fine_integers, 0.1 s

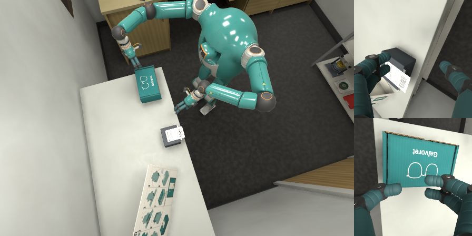R 555 -220 188, -7 34 -94, 24 92 32, 33, tips 0 -25 129, 12 25 130, -12 25 130. L 504 185 141, 54 -11 -83, -83 10 -55, 83, tips 0 54 146, 12 -44 147, -12 -47 147. Base. Camera 737 462 1145, -17 -24 -96, -80 60 -1
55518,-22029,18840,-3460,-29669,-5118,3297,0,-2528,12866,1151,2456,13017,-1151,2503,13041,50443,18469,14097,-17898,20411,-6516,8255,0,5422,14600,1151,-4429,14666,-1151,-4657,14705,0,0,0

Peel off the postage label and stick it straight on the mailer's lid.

56053,-22160,18854,-3904,-29886,-4319,1918,0,-2056,12664,1151,2042,12797,-1152,2005,12820,50587,20723,14201,-16879,19549,-7899,6536,0,4563,14600,1152,-3232,14665,-1152,-3560,14705,21,9,-3
